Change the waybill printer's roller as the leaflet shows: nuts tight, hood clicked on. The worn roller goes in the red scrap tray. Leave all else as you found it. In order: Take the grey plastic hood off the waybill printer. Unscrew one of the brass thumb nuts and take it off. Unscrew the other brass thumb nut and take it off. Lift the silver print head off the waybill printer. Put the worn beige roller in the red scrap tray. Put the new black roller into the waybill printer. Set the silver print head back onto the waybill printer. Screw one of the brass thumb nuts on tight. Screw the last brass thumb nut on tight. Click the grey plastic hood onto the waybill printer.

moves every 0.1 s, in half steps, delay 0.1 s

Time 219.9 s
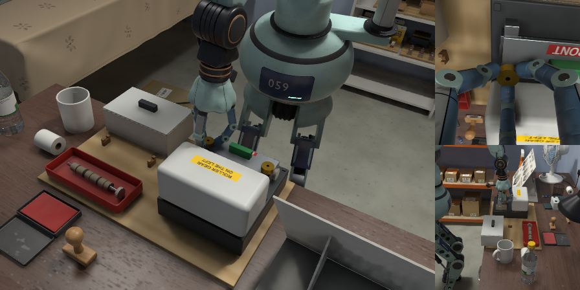C541 R501633407495600493548496413021t500482646i517509646m485509646e529495445

R502498498493616489500
R500500498493618489500
R500498498495620491500
R500498498495620491500
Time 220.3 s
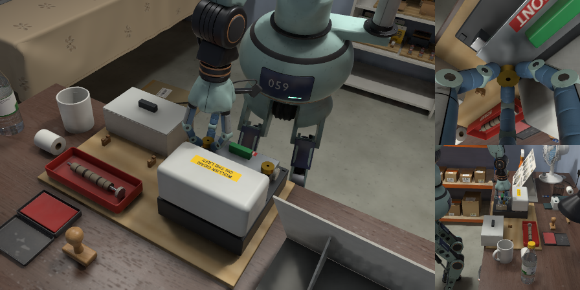C541 R501633407496600493453491412021t500482646i517509646m485510646e529495445

R500500498493620491500
R500500498493616491500
R500498498493616491500
R500498498493618491500
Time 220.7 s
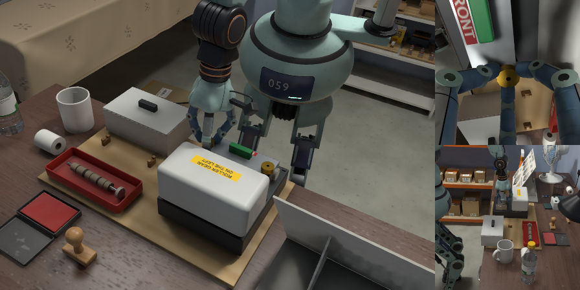C541 R502633407496600493405494470021t500482646i517509646m485510646e529495445

R500500498493620491500
R500500498495620491500
R498498498495616491500
R498500498495618491500
